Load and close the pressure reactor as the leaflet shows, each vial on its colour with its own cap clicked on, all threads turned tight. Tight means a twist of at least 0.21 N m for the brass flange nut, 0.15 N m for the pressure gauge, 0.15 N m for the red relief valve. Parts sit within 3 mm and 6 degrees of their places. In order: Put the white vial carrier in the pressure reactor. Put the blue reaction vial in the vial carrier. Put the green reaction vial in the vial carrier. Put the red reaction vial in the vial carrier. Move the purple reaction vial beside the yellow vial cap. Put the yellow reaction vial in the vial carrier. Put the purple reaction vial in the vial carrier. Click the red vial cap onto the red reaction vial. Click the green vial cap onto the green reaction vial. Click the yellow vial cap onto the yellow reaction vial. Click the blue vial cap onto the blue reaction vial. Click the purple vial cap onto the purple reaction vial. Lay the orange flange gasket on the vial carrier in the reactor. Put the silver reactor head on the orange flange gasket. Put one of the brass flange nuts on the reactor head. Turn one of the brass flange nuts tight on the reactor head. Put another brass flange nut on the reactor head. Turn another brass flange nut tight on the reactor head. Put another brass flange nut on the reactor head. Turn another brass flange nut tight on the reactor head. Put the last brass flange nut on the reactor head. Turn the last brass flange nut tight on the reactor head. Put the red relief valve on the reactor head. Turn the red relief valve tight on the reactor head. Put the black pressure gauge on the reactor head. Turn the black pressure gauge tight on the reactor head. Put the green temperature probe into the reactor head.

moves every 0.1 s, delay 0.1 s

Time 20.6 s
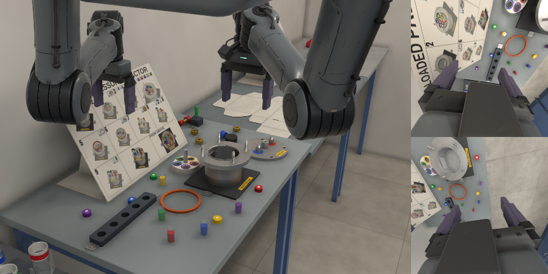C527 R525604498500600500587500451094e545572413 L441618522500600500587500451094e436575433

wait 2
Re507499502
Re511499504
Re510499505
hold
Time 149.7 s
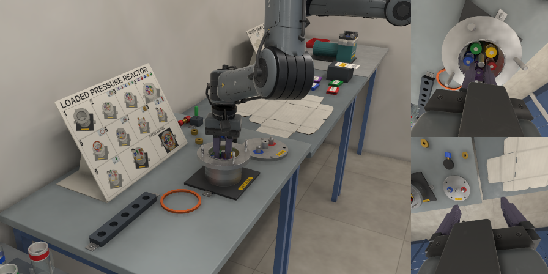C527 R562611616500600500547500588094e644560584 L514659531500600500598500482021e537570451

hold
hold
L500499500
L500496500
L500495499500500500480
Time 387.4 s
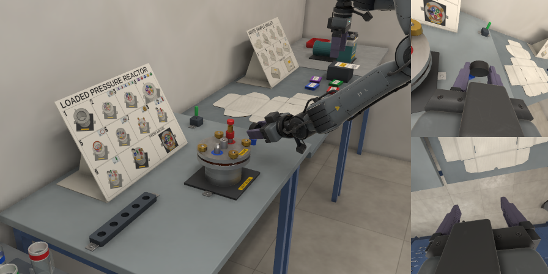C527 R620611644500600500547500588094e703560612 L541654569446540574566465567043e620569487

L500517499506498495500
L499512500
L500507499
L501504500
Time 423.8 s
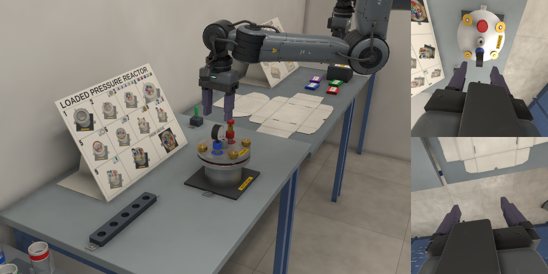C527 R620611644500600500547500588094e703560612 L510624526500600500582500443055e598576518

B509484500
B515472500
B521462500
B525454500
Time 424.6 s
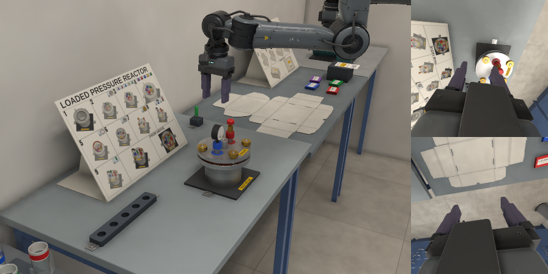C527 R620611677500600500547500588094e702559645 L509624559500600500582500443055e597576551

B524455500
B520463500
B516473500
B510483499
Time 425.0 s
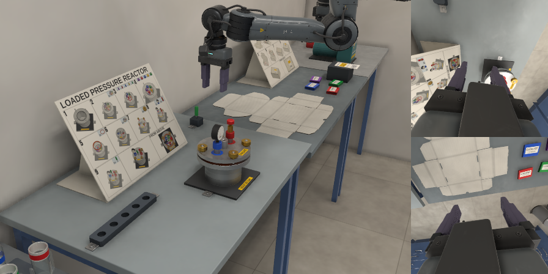C527 R620611703500600500547500588094e702560668 L509624585500600500582500443055e597576574

hold
hold
L500500498
hold
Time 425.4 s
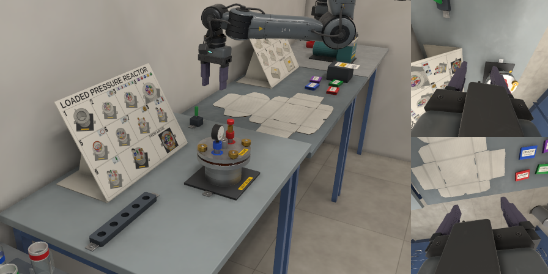C527 R620612705500600500547500588094e702560673 L508624587500600500582500443055e597576579

hold
hold
L500501501500499500472
L498504506500494500500
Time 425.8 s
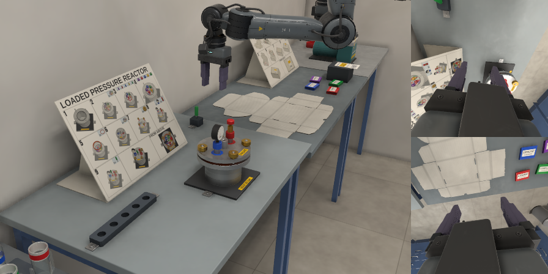C527 R620611705500600500547500588094e702560673 L508624588500600500582500443055e597576579

L496508514500486500500
L491515527500473500500
L488523538500462500500
L486527545500456500500
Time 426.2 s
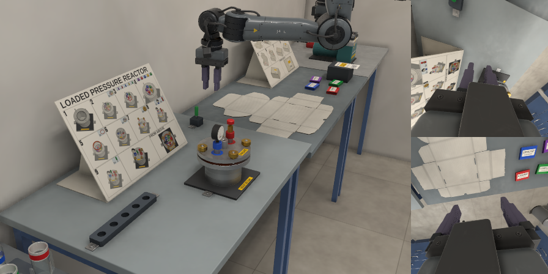C527 R620611705500600500547500588094e702560673 L506628594500600500593500464027e594576576

L486528548500453500500
L486528549500451501500
L486528549500451501500
L486527547500454500500
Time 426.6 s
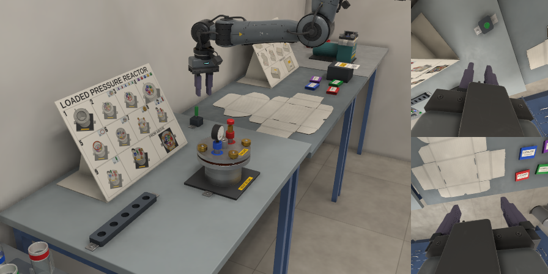C527 R619611705500600500547500588094e702559673 L499643618500600500591500542027e582575578

L487525543501458500500
L490521532501468501500
L495517520500480501500
L498513509500490500500
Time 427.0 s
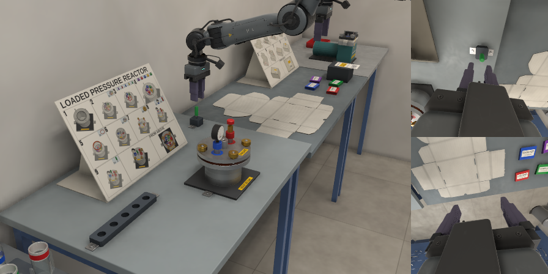C527 R620611706500600500547500588094e702559673 L494653634500600500554500584027e570570594

L499509503500496500500
L500506500
L500503500
hold
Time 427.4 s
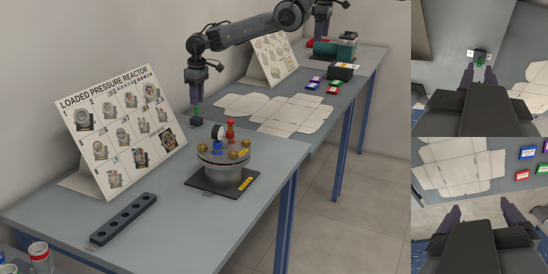C527 R620611705500600500547500588094e702559673 L494657636500600500549500587027e567568598

hold
L500500500
hold
hold
L500500499
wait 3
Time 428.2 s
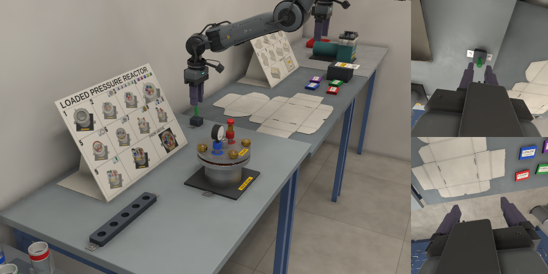C527 R620611705500600500547500588094e702560673 L494657636500600500549500587027e567568598

L500506500
L500513500
L501515500
L501515500
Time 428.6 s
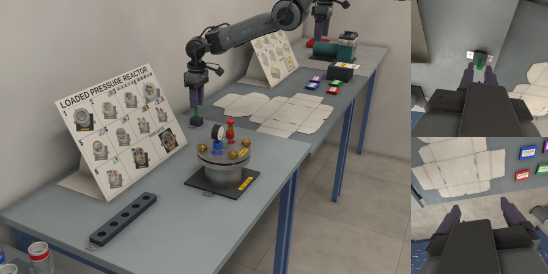C527 R619611705500600500547500588094e702560673 L494661636500600500549500587027e566567599

L500512500
L500508500
L500505500
L500503500
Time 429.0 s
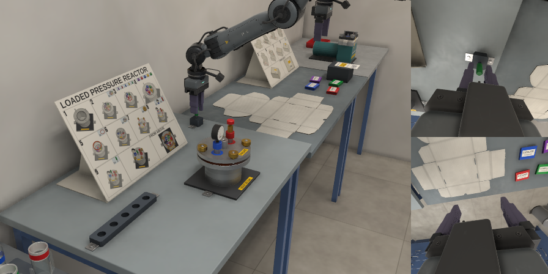C527 R619611705500600500547500588094e702560673 L494665636500600500549500587027e563565600

hold
hold
L500500500500500500472
hold
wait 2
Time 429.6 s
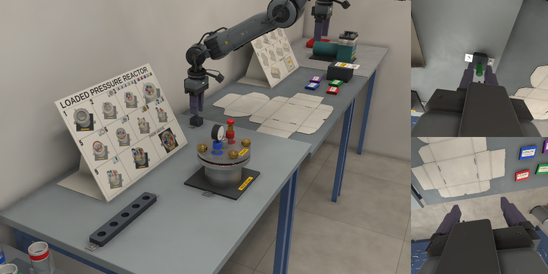C527 R620611705500600500547500588094e702560673 L494666636500600500549500587027e563565600

hold
hold
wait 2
L500492500
L500483500
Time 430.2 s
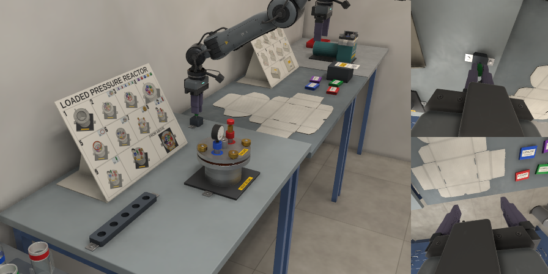C527 R619611706500600500547500588094e702560673 L494665636500600500549500587012e563565600

L500475500
L501471497500502500500
L504473482500508500500
L507479464500516499500
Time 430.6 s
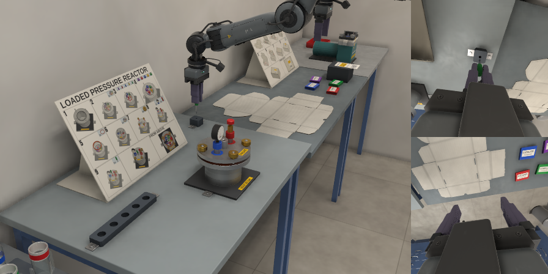C527 R619611706500600500547500588094e702560673 L494654635499600500551500586012e569568597

L510483450500522499500
L511483443500525500500
L512483441500526500500
L512483441499526500500
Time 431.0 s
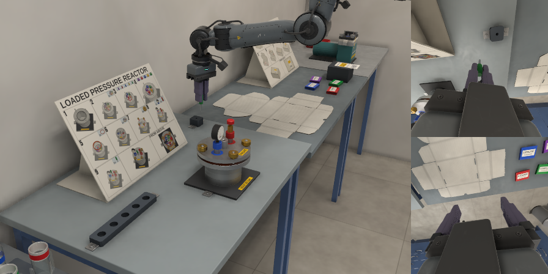C527 R620611705500600500547500588094e702560673 L499646613500600501577500564012e580574582

L512483441499526500500
L512483441500526500500
L512483443500526499500
L512482443499526499500
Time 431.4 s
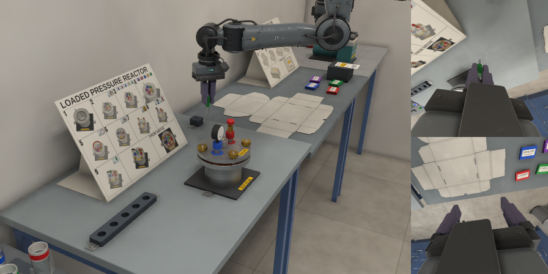C527 R620611705500600500547500588094e702560673 L504638586500600501596500529012e593576573

L511482442499526500500
L511483442500525500500
L511483443500525500500e500500510
L511483444499526500500
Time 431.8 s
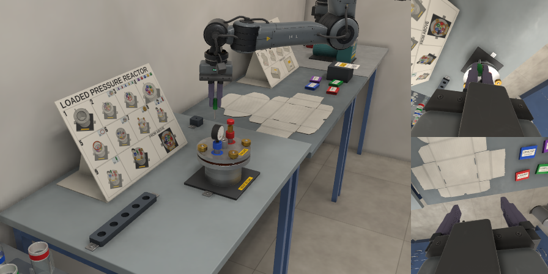C527 R620611705500600500547500588094e702560673 L510630561500600501599500489012e597576577

L511485446499524500500
L509490453499521500500
L506502468500515500500
L503514482500508500500
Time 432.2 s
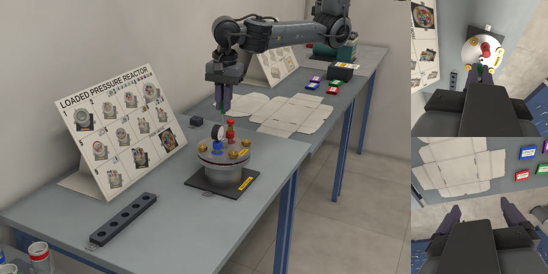C527 R619611705500600500547500588094e702560673 L514625539500600500590500456012e593576580

L501516492
L501511497499501500500
L500506500
L500504501
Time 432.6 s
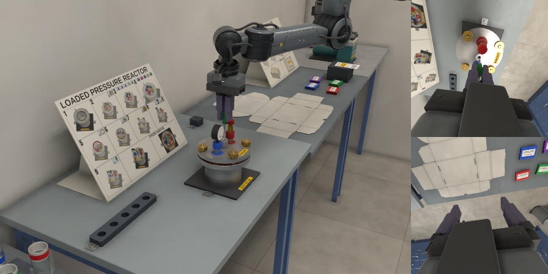C527 R620611705500600500547500588094e702560673 L515630535500600500587500452012e593576577

hold
hold
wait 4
L499504499
L499509499501500500500
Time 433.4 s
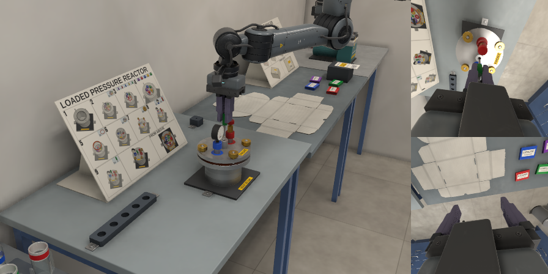C527 R620611705500600500547500588094e702560673 L515631535500600500588500452012e594576577

L499509499
L499507500
L500505500
hold
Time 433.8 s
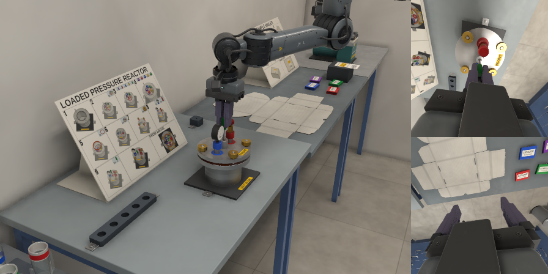C527 R619611706500600500547500588094e702560673 L514635535500600500588500452012e593576575

L500501500
hold
hold
L500505500
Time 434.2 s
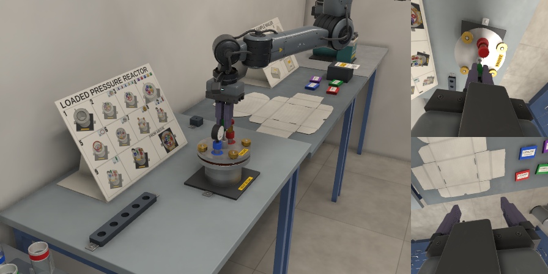C527 R619611705500600500547500588094e702560673 L515635535500600500588500452012e594576575

L500510500
L500513500
L501513500
L500510500
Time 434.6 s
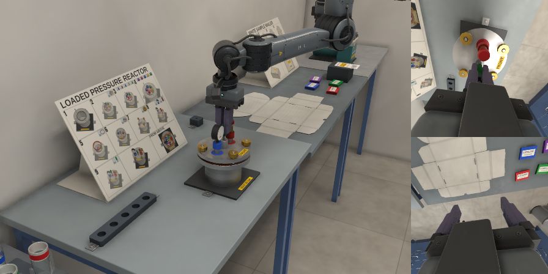C527 R620611705500600500547500588094e702560673 L515640535500600500588500452012e594576573

L500507500
L499504500
L500502500
hold
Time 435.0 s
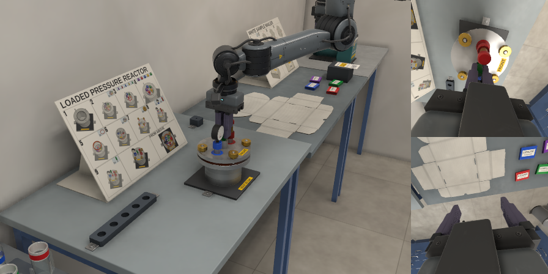C527 R619611705500600500547500588094e702560673 L515643535500600500588500452012e595576571

hold
L500501500500500500511
hold
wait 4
L500495500
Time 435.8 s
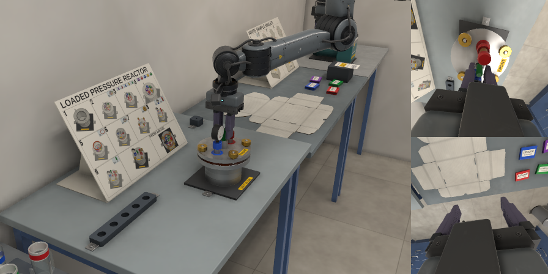C527 R620611705500600500547500588094e702560673 L515643535500600500588500452023e595576571

L500488500
L500480500500500500536
L500470500
L502462499
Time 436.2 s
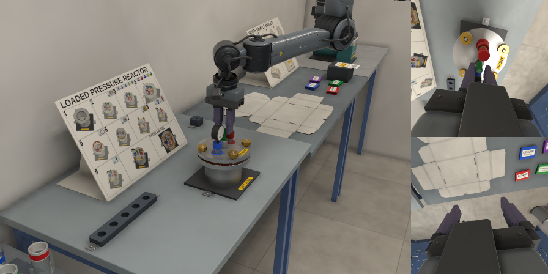C527 R620611705500600500547500588094e702560673 L515639535500600500588500452023e594576574

L506458497
L515464492
L526478485
L531491482500500499500
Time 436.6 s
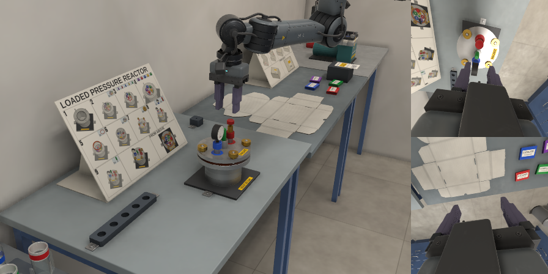C527 R619611706500600500547500588094e702560673 L518621533499600500588501452047e591575583

L528497484
L520499489
L513500493
L507500495
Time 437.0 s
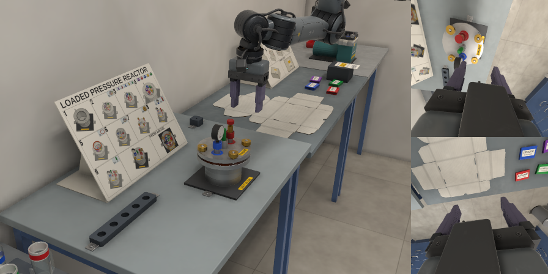C527 R620611705500600500547500588094e702560673 L530618527500600501588500452059e592575588

L503500497
L502501499
hold
hold
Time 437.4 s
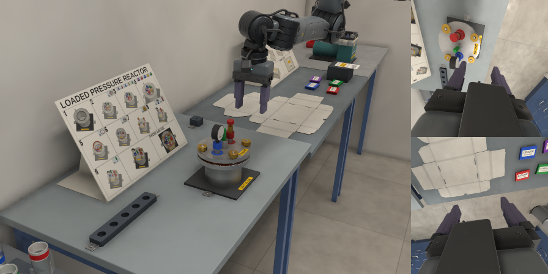C527 R619611705500600500547500588094e702560673 L532618525500600500588500452059e592575588

hold
hold
hold
hold
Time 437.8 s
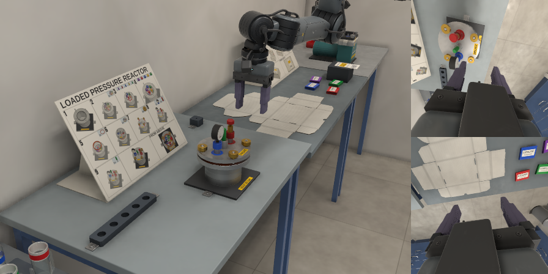C527 R619611705500600500547500588094e702560673 L532618525500600500588500452059e592575588

hold
hold
hold
hold
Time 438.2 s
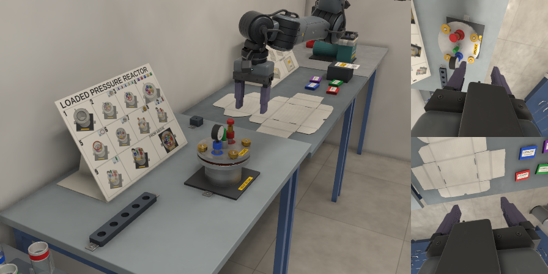C527 R619611705500600500547500588094e702560673 L532618525500600500588500452059e592575588

done
